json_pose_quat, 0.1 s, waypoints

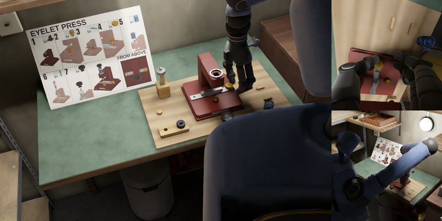R 655 92 71, -8 -4 -100, -86 -50 9, 37, tips 0 -32 177, 15 27 178, -15 28 178. Base. Camera -296 183 932, 68 13 -72, 9 -99 -9
{"arm": {"position": [0.655, 0.092, 0.071], "rotation": [0.037, 0.866, -0.499, -0.023], "gripper": 0.037, "thumb": [0.000, -0.032, 0.177], "index": [0.015, 0.027, 0.178], "middle": [-0.015, 0.028, 0.178]}, "base": [0.000, 0.000, 0.000]}

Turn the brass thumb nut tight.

{"arm": {"position": [0.644, 0.087, 0.071], "rotation": [0.038, 0.866, -0.498, -0.023], "gripper": 0.022, "thumb": [0.000, -0.026, 0.176], "middle": [-0.015, 0.027, 0.179]}, "base": [0.000, 0.000, -0.001]}
